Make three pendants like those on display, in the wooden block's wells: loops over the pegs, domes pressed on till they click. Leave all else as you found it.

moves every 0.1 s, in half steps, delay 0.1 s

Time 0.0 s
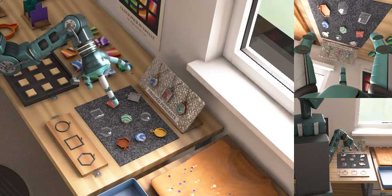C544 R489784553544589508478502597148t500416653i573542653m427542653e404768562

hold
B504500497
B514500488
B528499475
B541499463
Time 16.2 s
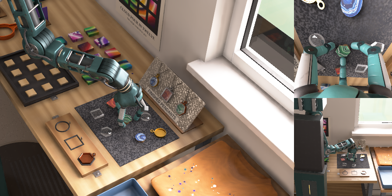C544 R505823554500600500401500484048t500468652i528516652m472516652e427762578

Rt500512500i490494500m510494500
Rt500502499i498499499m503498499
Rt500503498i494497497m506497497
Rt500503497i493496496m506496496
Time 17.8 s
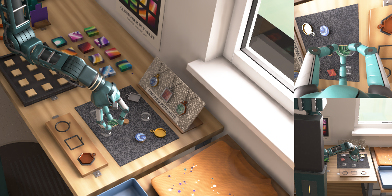C544 R489809529527594482405530510033t500476652i522513652m478512652e409765586

R433516381520538526500t500504499
R444524398528532531500
R462524431529522527500
R478520464522512521500i495496498
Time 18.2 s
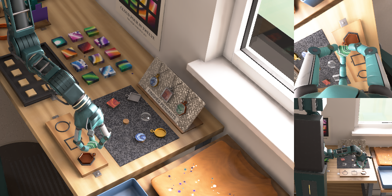C544 R476812508510599490407513535033t500476652i522513652m479512652e417764574

R490512487512504512500
Rt500502499i497498499m503498499
Ri497498499
hold
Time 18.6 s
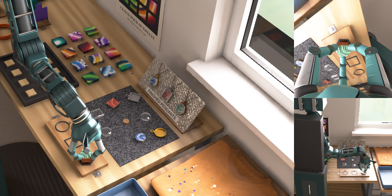C544 R473815504500600501409500541033t500476652i522513652m478512652e421761566

hold
R501504502
R499508503
R497510503
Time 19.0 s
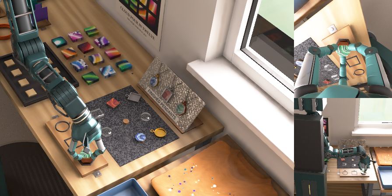C544 R473815504500600500409500541034t500476652i522513652m478512652e421762567

R499512503
R501510502
R500508500
R500504500
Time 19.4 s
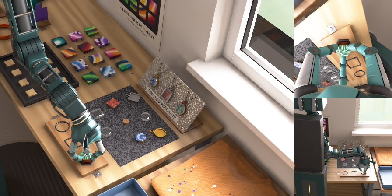C544 R473817504500600500409500541034t500476652i522513652m478512652e421762567

R500502500500502500500
hold
hold
Rt500502499i498498499m502498499
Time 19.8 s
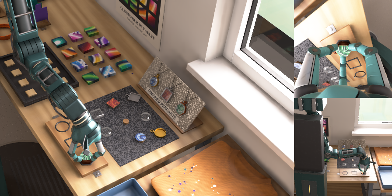C544 R473818504500600500409500541034t500476652i522513652m478512652e421762567

R500502500t500501500i499499500m501499500
Rt500499500i501500500m499500500
Rt500498500i501501500m499501500
R500492500t500498500i502501500m498501500
R500484500t500497500i502501500m498501500
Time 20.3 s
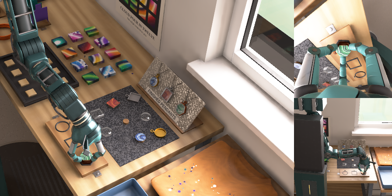C544 R473818504500600500409500541037t500474652i524514652m477513652e421762567

R500478500t500495500i504502500m496502500
R500478500m496502500
R500486500t500497500
Rt500498500m498501500
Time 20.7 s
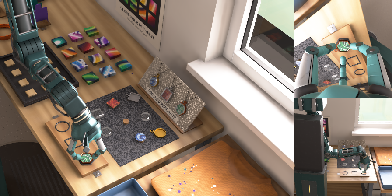C544 R473814504500600500409500541045t500469652i527516652m474515652e421762567

hold
hold
R501492508490498491500t500499500i501501500m499501500
R507486521477494481500
R517482551467486473500
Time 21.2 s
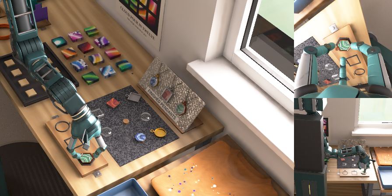C544 R474812506506600493408508539049t500467652i528516652m472516652e418763572

R527480580465478469500
R538486601475472476500
R545496607487468486500
R544504601497468493500
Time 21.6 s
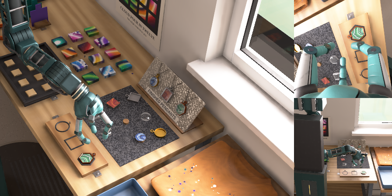C544 R480809522524595478407529521049t500467652i529517652m471517652e408765586

R538510586501472497500
R527512558502482499500
R513512531503490501500
R505508513
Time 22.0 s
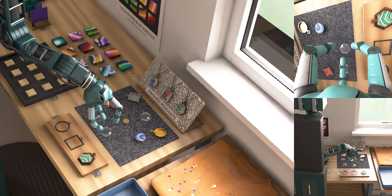C544 R487811537529594482405530505050t500467652i529517652m471517652e403765591

R502504504500498500500
hold
hold
R501508497506500508500
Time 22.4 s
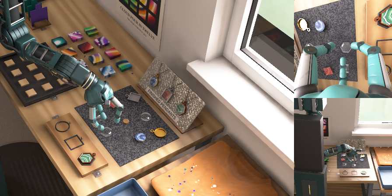C544 R488812538529594482405530504050t500467652i529517652m471517652e403765591

R501518497512500519500
R503530497515500526500
R504538498519500529500
R504538498519500529500
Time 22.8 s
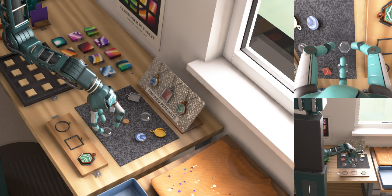C544 R487818538513599492401513506050t500467652i529517652m471517652e411765585

R501534497515500524500
R499526498509500516500
R500516500504500509500
hold
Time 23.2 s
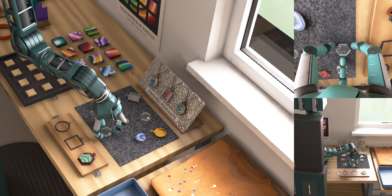C544 R487823538500600500400500507049t500467652i529517652m471517652e418764579

R500502500500500500500
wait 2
Rt500505500i496498500m504498500
R500504500t500510500i491495500m509495500
Rt500511500i490494500m510494500
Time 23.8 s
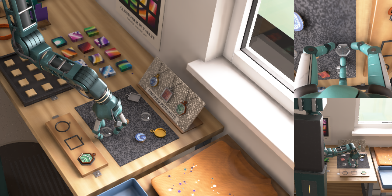C544 R487823538500600500400500507048t500468652i528516652m472516652e418764579

Rt500510500i490494500m510494500
Rt500501499i498499499m502499499
Rt500504498i495497497m506496497
Rt500505497i494496496m508496496
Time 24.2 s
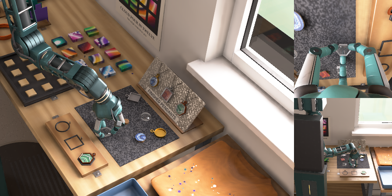C544 R487823538500600500400500507034t500476653i522513653m477513653e418764579

R500500500t500507498i492495497m509495497
R500494500
R500486500
R498472496497502493500
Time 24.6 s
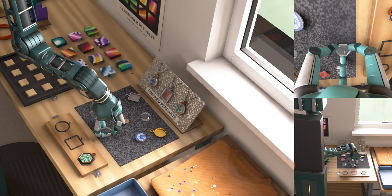C544 R487823538500600500400500507033t500476652i521512652m478513652e418764579

R494456492489504483500
R484450472479508472500
R470452445474516463500
R459464417475526467500
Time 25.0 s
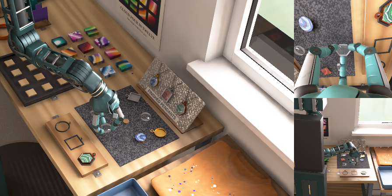C544 R486814533514599490402515510033t500476652i521512652m478513652e409765586

R452478396486532482500
R456496390503532503500
R466514397523528523500
R476522421532522530500
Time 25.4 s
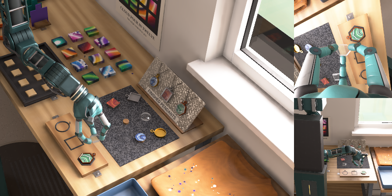C544 R477810515521596480407526527033t500476652i521512652m478513652e410765584

R484520451532514530500
R491514478522506521500
hold
hold
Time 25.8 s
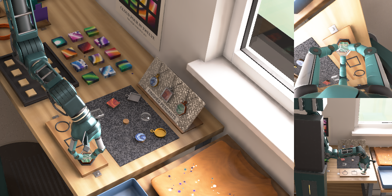C544 R473815504500600500409500540033t500476652i521512652m478513652e421762566

R499500503500500500500
hold
hold
R500504500
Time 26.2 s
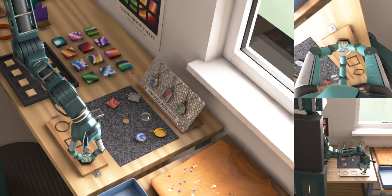C544 R473814504500600500409500541033t500476652i521512652m478513652e421762566

R498508501
R498512501
R498512501
R500510500500502500500
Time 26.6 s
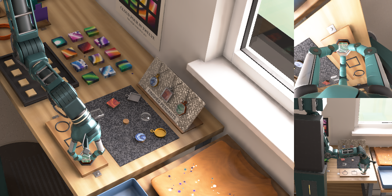C544 R472816504500600500409500540033t500476652i521512652m478513652e421762567

R500508500
hold
hold
hold
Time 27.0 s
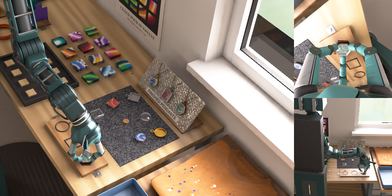C544 R472818504500600500409500541033t500476652i521512652m478513652e421762567

R500502500t500503499i496498499m504497499
Rt500499500i499500500m501500500
Ri501500500m499500500
Rt500498500i501501500m499501500
R500492500t500498500i502501500m498501500
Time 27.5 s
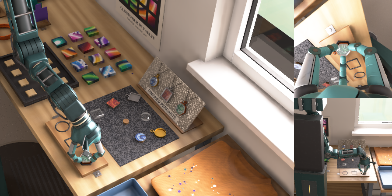C544 R472818504500600500409500541036t500475653i522513653m477514653e421762567

R500484500t500497500i503501500m498501500
R500478500t500495500i503502500m497502500
R500478500
R500486500i502501500
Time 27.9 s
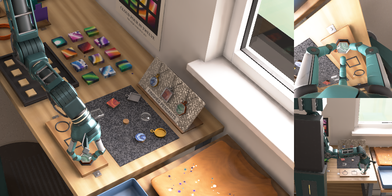C544 R472814504500600500409500541043t500470653i525515653m474515653e421762567

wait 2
Rt500504500i497498500m504498500
R501502502t500509500i492495500m508495500
Rt500513500i489494500m512493500
R499504503t500513500i489494500m512493500
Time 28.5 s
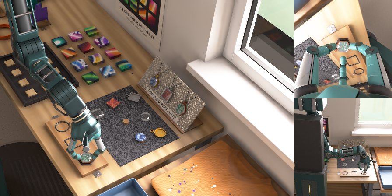C544 R473814504500600500409500541034t500475653i522513653m478513653e421762567

Rt500512499i489494499m511494499
R500504500t500506497i492495496m508495496
Rt500502500i498499500m503498499
R500504500t500501500i498499499m503498499
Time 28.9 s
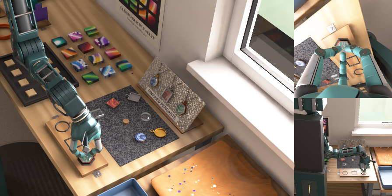C544 R472814504500600500409500541007t500488651i510506651m490506651e421762567

R500508500t500509497i490494495m511494495
R498514501t500501501i500500501m500500501
R500516500t500502499i497498499m503498499
R498520501t500502499i496498498m504497498
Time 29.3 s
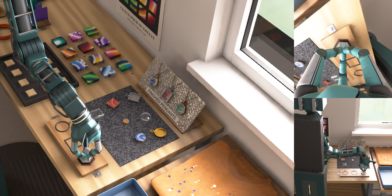C544 R473816504500600500409500541000t500492651i507504650m493504650e421762567

R499524503t500508496i489494493m511494493
R499528503t500511495i485492491m515491491
Rt500512493i484491489m517490488
Rt500513493i482490488m518490488
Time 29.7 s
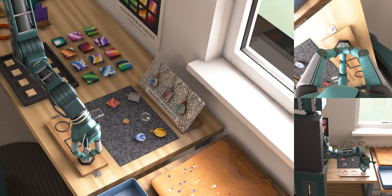C544 R473816504501600499409501541000t500493650i506504650m494503650e421762567

Ri483490488
Rm518489487
hold
R496522502t500490503i508505503m491505503
R494510502t500484503i513508503m486508503
R496498502t500479503i518510503m482511503
R499490503t500472503i524514503m476514503
R500482504497498499500t500479501i527515502m474515502
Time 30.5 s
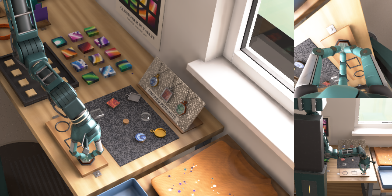C544 R472816504500600500409500541026t500476652i518510651m482510651e421762567

R503478512491492493500t500488500i514508500m486508500
R510478528481480486500i505503500m495503500
R526478561470454480500
R540480590465430478500
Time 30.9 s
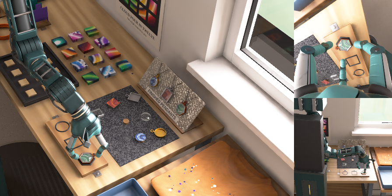C544 R474812508507599491405510531064t500461652i535520652m465520652e416764575

R552488615466412482500
R560494627470402491500
R563500630477396501500
R565500629482394508500
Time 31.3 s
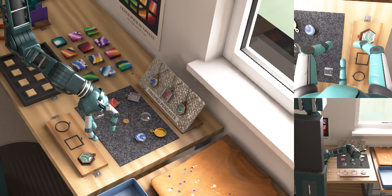C544 R484809528525594479405520474063t500461652i535520652m466520652e410765585

R565500629482396510500
R566502631484396509500
R566502631483396505500
R564502627482398503500
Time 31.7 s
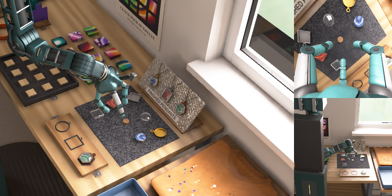C544 R498809555532594487448506415063t500461652i534520652m466520652e415765583

R556506613482410503500
R546508594484426503500
R529510559490452502500
R515510531496476500500
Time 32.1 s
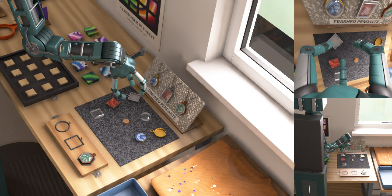C544 R510810579536593496510493401063t500461652i534520652m466520652e428763581

R504508509498492501500
R501502502500498500500
hold
hold
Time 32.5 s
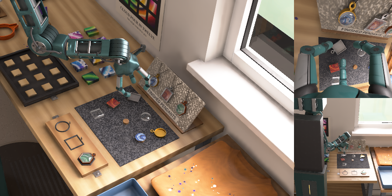C544 R512812583536593498521490403063t500461652i534520652m466520652e431762582

R500508500500500511500
R502520499501500523500
R504532498502500532500
R504538498502500536500
